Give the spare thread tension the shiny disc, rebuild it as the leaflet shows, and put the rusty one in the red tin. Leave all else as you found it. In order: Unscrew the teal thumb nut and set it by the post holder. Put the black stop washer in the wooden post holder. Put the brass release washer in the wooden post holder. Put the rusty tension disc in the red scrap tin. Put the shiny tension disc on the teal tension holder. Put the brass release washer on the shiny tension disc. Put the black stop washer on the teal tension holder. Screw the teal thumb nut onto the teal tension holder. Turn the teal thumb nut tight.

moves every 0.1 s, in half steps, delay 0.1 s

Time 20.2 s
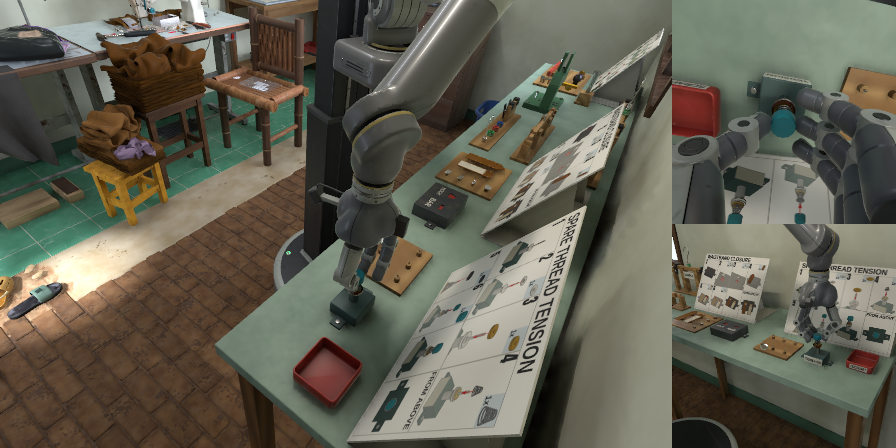C540 R520626365500600500549500587023t500475675i530521677m500522678r470521677e570502430

R500498503500414500500m500496499
R500498503500396500500
R501498502500392500500i500499500
R501498502500390500500e450470503
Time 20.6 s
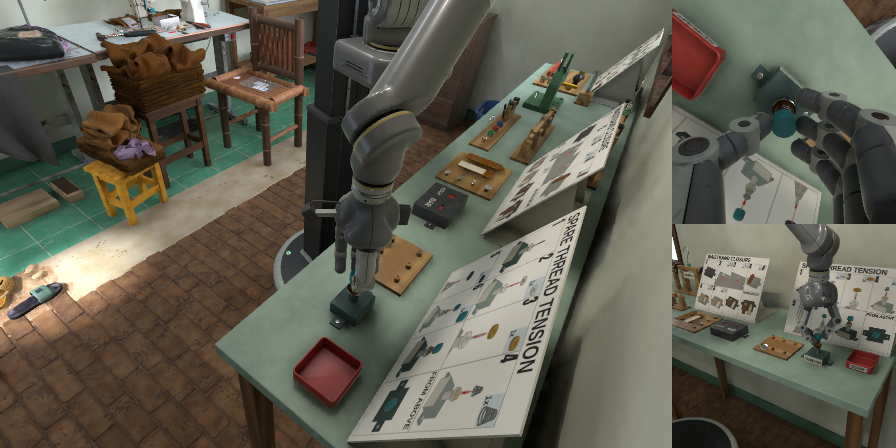C540 R520626364500600500486500599022t500476675i530520677m500522678r470519677e564498431

R498500501500390500500
R498498501500392500500
R500498500500394500500m500495499
R500498500500392500500
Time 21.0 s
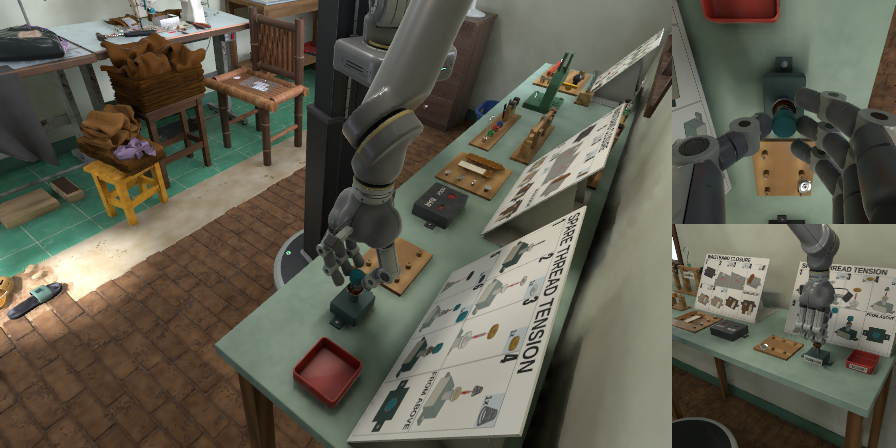C540 R520626365500600500417500556022t500477675i530519677m500522678r470519677e554492431

R500500500500392500500
R500500500499394498500t500505499
R500498500500394497500
R500498500502394499500m500494498r500499500
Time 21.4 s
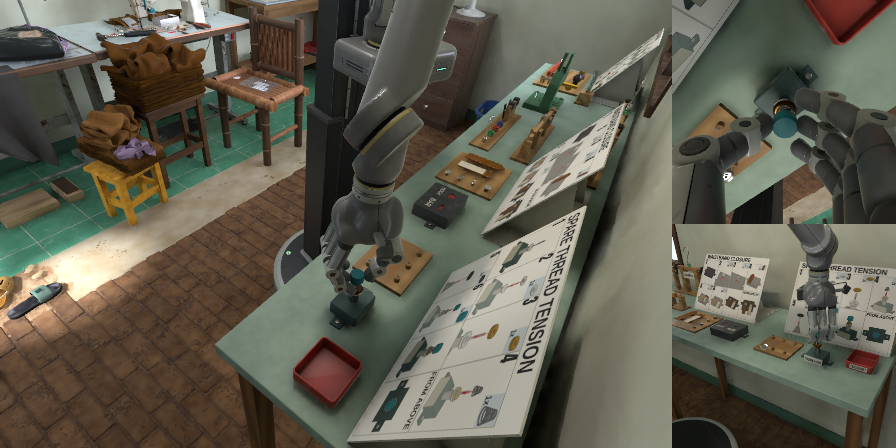C540 R520626365500600500403500476022t500477675i530519677m500523678r470519677e545489433

R500500500500394500500t500505499i500499500e451494507
R500500500500392500500m500493498
R500498500500392500500t500506498
R502500499502394499500r500499500
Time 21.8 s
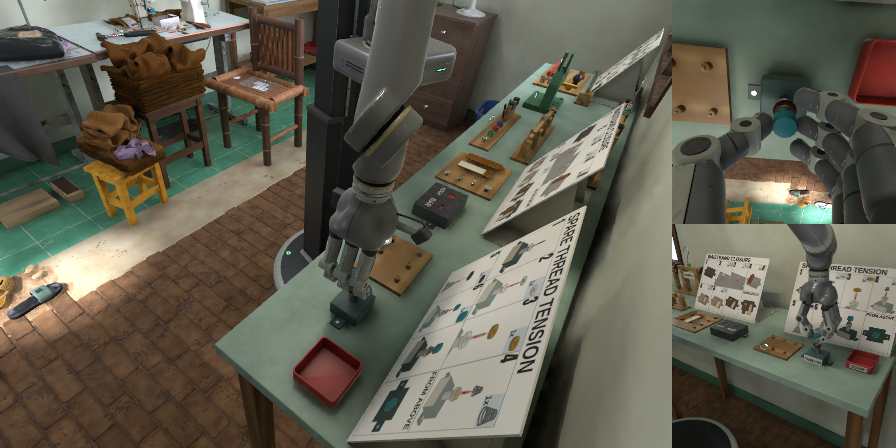C540 R520626365499600500453500412022t500477675i530518677m500522678r470518677e534488434

R502500499502394499500
R502500499502394499500
R503500500500392500500
R503500500499392498500
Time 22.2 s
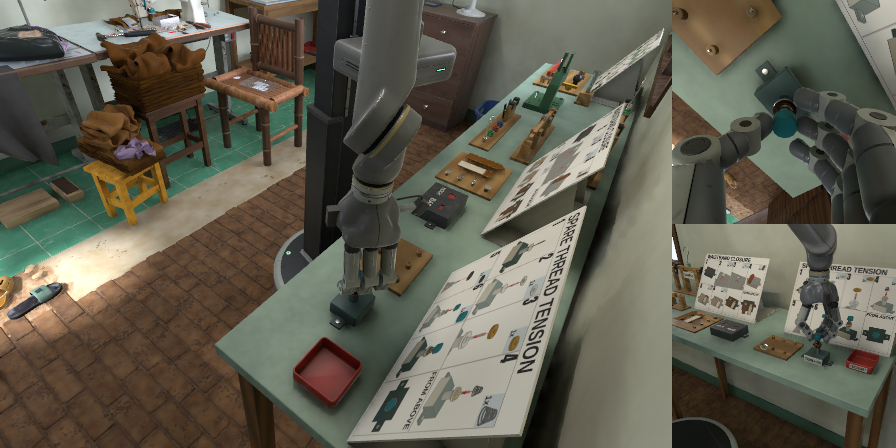C540 R520626365500600500533500406022t500477675i530518677m500522678r470518677e526488435

R503500500502394499500
R503500500502394499500
R503500500500392500500
R503500503500392500500
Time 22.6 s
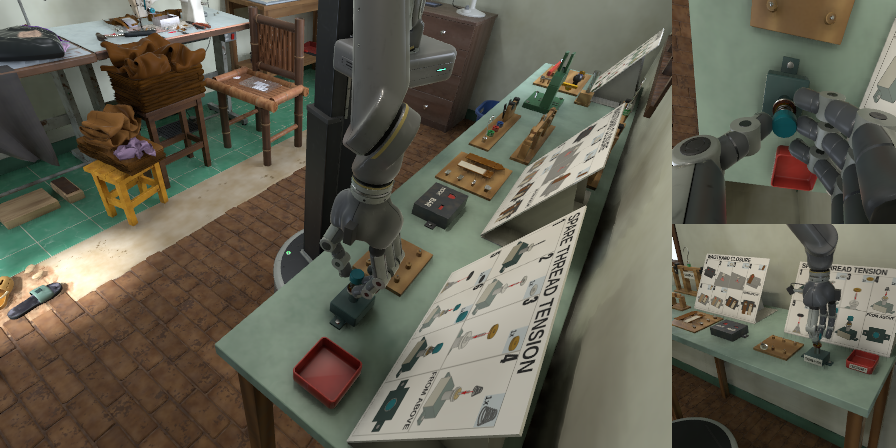C540 R520626364500600500592500461022t500477675i530518677m500522678r470517677e517489437

R503500503500394500500
R503500503500394500500
R503500503500400500500t500505499m500495499
R501500502503438500500t500502500m500498500
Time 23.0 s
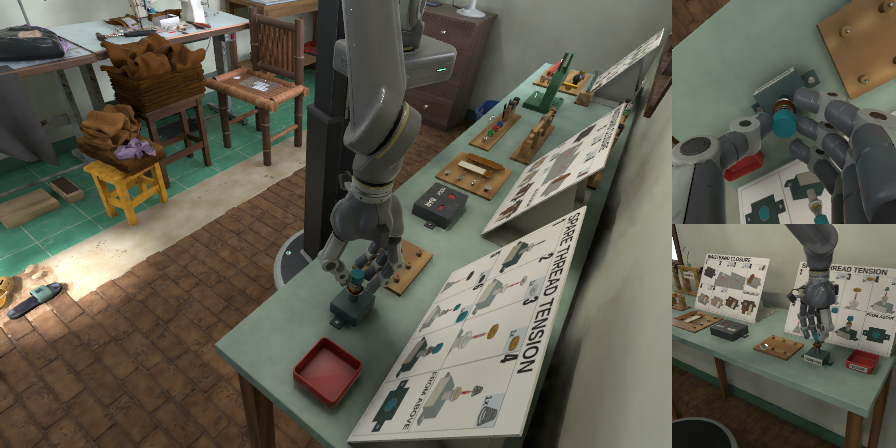C540 R520626364500600499591500541022t500477675i530518677m500522678r470517677e509491438

R501500502503484500500t500499500i500501500m500501500r500501500
R503500503500542500500t500498500i500503500m500502500r500503500e506496498
R503500503500588500500t500497499i500504500m500503499r500504500
R500502503500606500500t500498499m500503500
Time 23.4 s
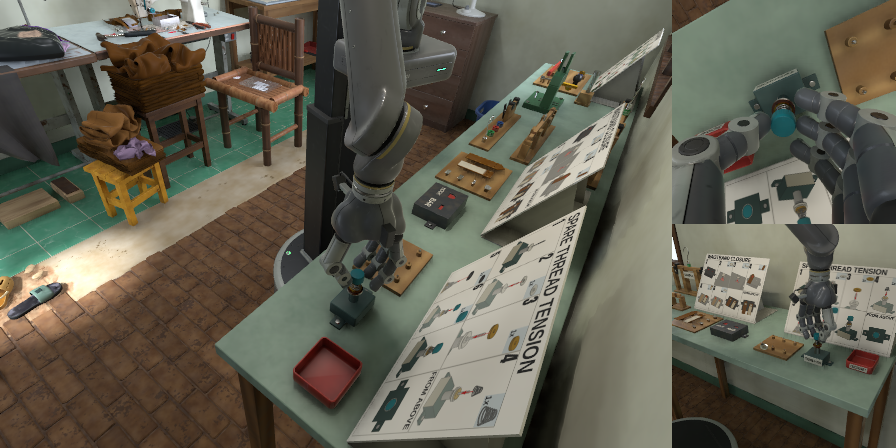C540 R520625364500600500593500536026t500474676i530519677m500523678r470519677e508491438

R500500500500608500500t500498499i500502500r500502500
R500498500500608500500
R500500500500608500500t500499500i500502500r500503500
R500500500500606500500i500503501r500504501
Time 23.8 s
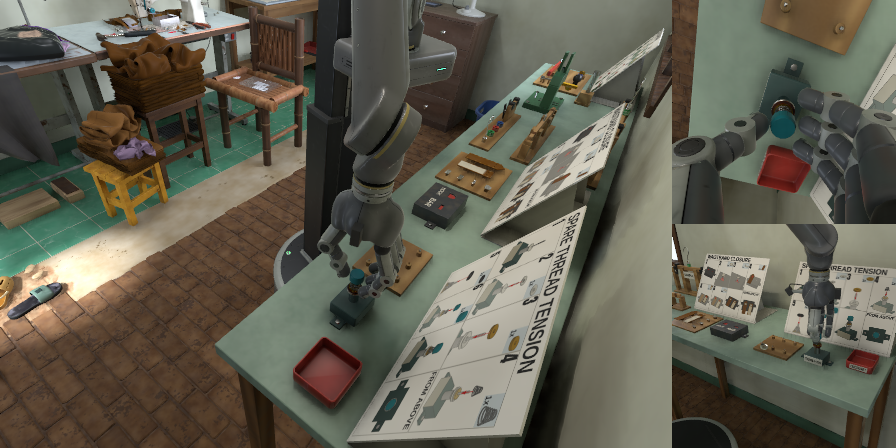C540 R520626364500600500589500455030t500472675i530522677m500526678r470522677e515489437

R500498500500606500500t500500501i500503501
R500498500500608500500
R498500501500608500500i500502501
R500500500500606500500r500501500
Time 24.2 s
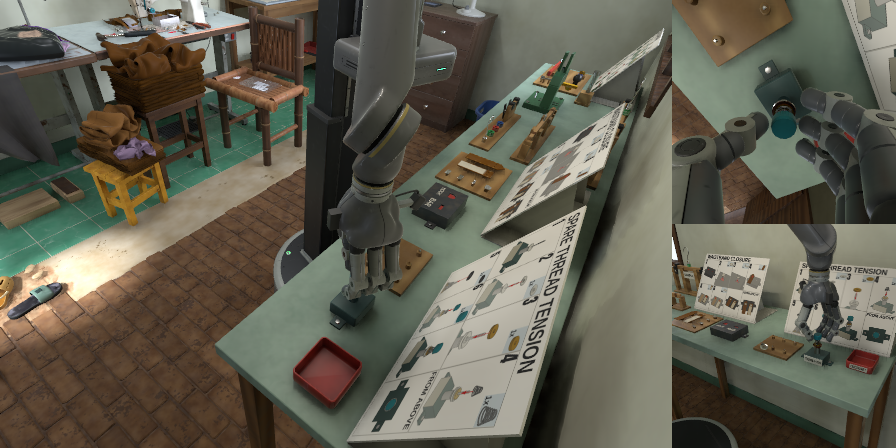C540 R520625365500600500527500404031t500472676i530525678m500526678r470525678e524488435

R501500502501606502500
R500500500501608502500
R500500500500608500500
R500500500500606500500e534502497
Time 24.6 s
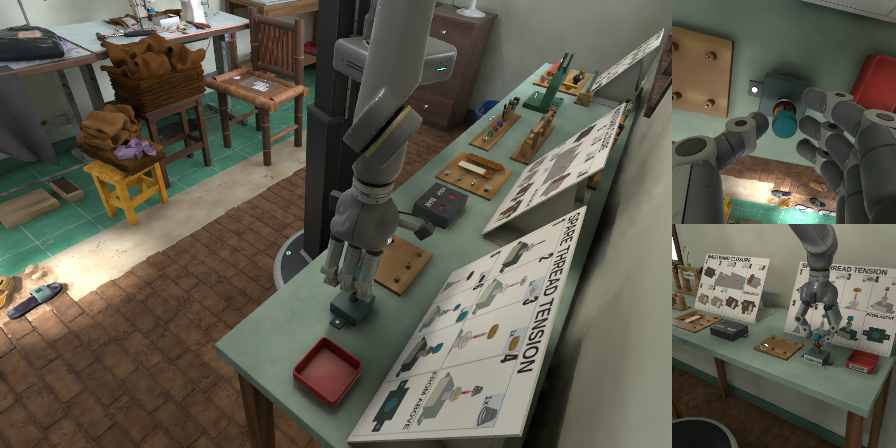C540 R520626364500600500447500415030t500472676i530526678m500526678r470526678e533487434

R501500502500606500500
R500500500498606501500
R500500500498606501500
R500500500500606500500
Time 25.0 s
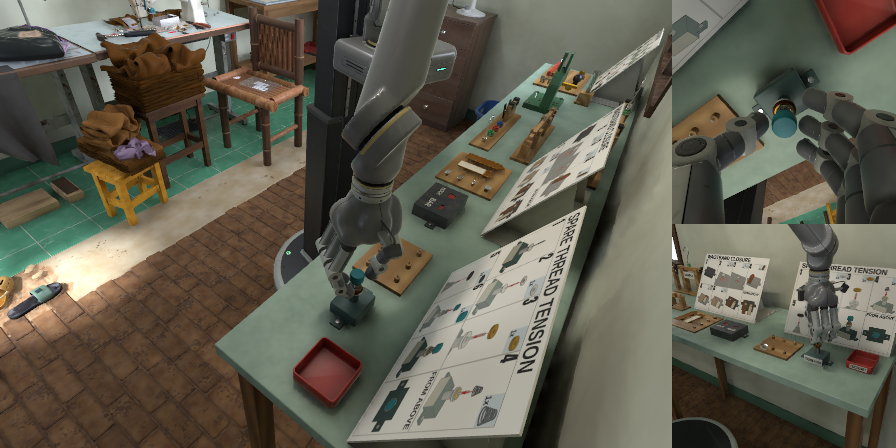C540 R520626365500600500402500482030t500472676i530526678m500526678r470526678e542488433

R500500500500606500500
R500500500500608500500
R501500502501608502500
R500500500501606502500
